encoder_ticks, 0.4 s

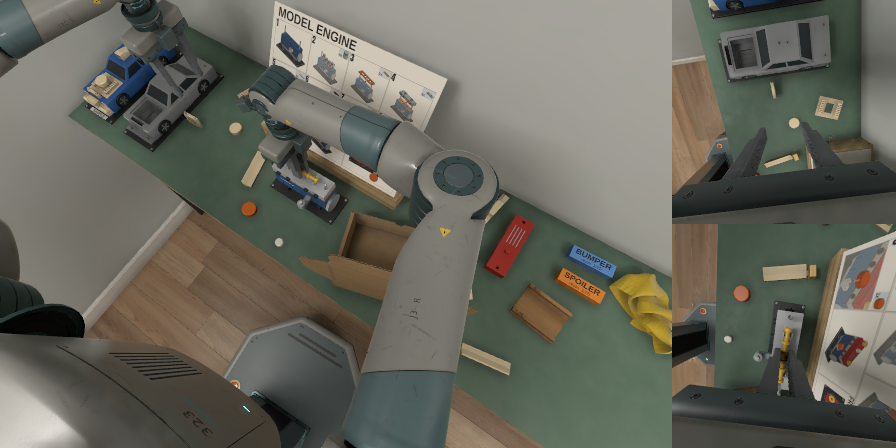R joints 84 -5 -95 80 -96 84 0, 556 162 975, 0 0 -100, 100 -8 0, 13. L joints 85 65 -86 88 -92 89 -71, 607 516 1042, 0 0 -100, 100 -8 0, 64. Torso joints 808. Base. Camera 270 -159 1698, 27 23 -94, 50 -86 -7
2999,1995,966,2959,961,3006,2044,13,3020,2790,1066,3052,1002,3063,1236,64,808,0,0,2048

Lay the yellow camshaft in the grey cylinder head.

2991,1994,960,2956,954,2999,2044,9,3020,2790,1066,3053,1002,3062,1236,64,808,0,0,2048
